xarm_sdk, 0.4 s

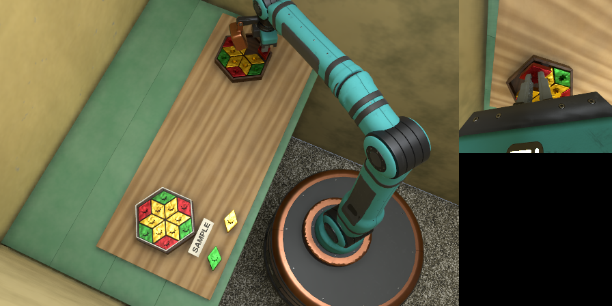R 573 -329 80, 0 0 -100, -59 81 0, 13. Camera 300 489 1403, 14 -31 -94, -89 -46 2
arm.set_servo_cartesian([573.5, -328.8, 80.4, 180.0, -0.3, -144.1])
arm.set_gripper_position(97)

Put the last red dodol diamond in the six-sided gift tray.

arm.set_servo_cartesian([574.3, -326.5, 80.4, 180.0, -0.3, -144.1])
arm.set_gripper_position(76)
